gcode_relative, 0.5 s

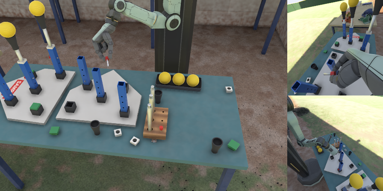R 439 -288 279, 57 37 -73, 22 -93 -30, 4, tips 20 40 148, 22 71 150, 8 54 76, -14 52 67. Base. Camera 1377 113 991, -69 -16 -71, -19 98 -3

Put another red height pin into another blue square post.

G91 G1 X-37.6 Y-39.5 Z-105.9 A-1.3 B-15.5 C-11.1 S0.0
